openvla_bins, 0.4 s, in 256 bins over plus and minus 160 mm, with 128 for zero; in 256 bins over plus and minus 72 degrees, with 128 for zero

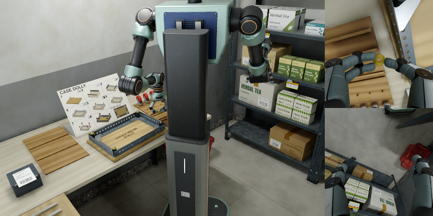R 610 -173 1723, 6 89 46, -94 -11 32, 126, tips 0 -75 146, 12 74 147, -12 74 147. L -18 27 1729, 5 88 46, -94 20 -27, 15, tips 0 18 130, 12 -14 131, -12 -14 131. Base. Camera 895, -6 -89 -46

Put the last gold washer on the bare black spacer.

129 128 128 128 128 128 255 128 128 128 128 128 128 128 128 128 132 149 74 128 135 131 0 128 128 128 128 128 128 128 128 128 128 128 128
